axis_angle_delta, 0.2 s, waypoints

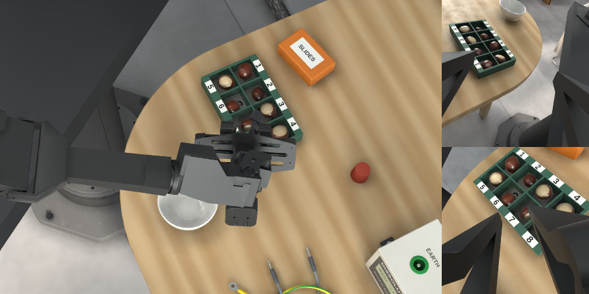R 457 -88 131, -31 67 -67, 90 43 1, 23. L 321 194 206, 18 -89 -41, -97 -22 6, 66. Camera 625 -545 1199, -16 35 -92, 88 47 3

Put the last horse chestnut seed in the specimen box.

right position: -1.1 -1.1 2.4; rotation: 0.42 -0.36 0.84 0.3; gripper: 6.6
left position: 0.0 0.0 0.0; rotation: 0.85 -0.38 -0.36 0.1
